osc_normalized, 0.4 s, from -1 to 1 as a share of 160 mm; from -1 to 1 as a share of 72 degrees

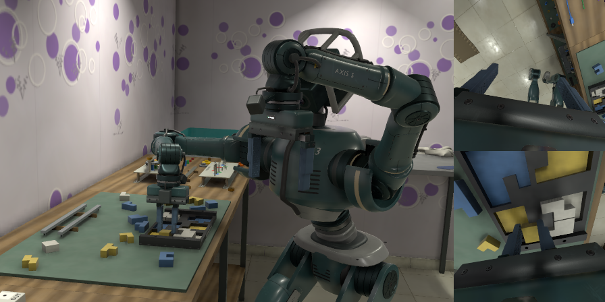R 375 -233 43, 8 8 -99, -66 75 1, 28. L 501 292 306, 0 0 -100, 0 -100 0, 110. Base. Camera 1152 890 499, -65 -74 -17, -75 66 3

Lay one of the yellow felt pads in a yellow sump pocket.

[0.011, 0.006, -0.014, -0.052, 0.061, -0.001, 0.56, 0.000, 0.000, 0.000, 0.000, 0.000, 0.000, -1.00, 0.000, 0.000, 0.000]
